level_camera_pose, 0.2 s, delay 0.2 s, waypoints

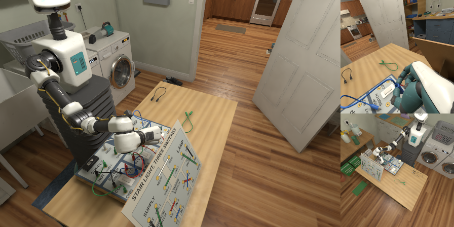R -73 651 599, -14 66 74, 98 0 19, 1, tips 18 35 106, 18 57 108, 7 45 63, -10 43 55, -22 42 50. Base. Camera 830, 2 67 74, 100 -3 0
R482663400486566574598500519001t500500500i500500500m500500500r500500500l500500500 B500500500

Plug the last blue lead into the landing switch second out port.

R482672398486565575598500518000t502518490i504483488l501499502
